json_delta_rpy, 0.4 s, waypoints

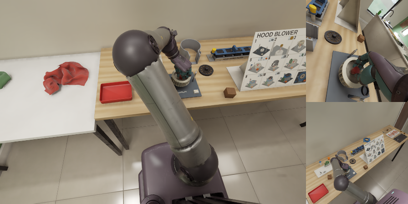R 506 -73 78, 0 -1 -100, -47 -88 1, 12, tips 5 35 122, 26 61 124, 4 63 124, -10 43 56, -22 42 51. Base. Camera 12 145 646, 51 -7 -86, -13 -99 0

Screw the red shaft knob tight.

{"arm": {"position": {"x": -2.0, "y": 2.1, "z": 0.5}, "rotation": {"roll": 0.5, "pitch": 0.0, "yaw": -1.2}, "grip": 0.00, "thumb": {"thumb_x": 24.1, "thumb_y": 46.9, "thumb_z": -31.9}, "index": {"index_x": -6.1, "index_y": -28.9, "index_z": -15.0}, "middle": {"middle_x": 1.0, "middle_y": -25.2, "middle_z": -13.7}, "ring": {"ring_x": -0.1, "ring_y": 0.2, "ring_z": -0.3}, "little": {"little_x": 0.4, "little_y": -0.1, "little_z": 0.2}}, "base": {"forward": 0.0, "left": -0.1, "turn_left": 0.0}}
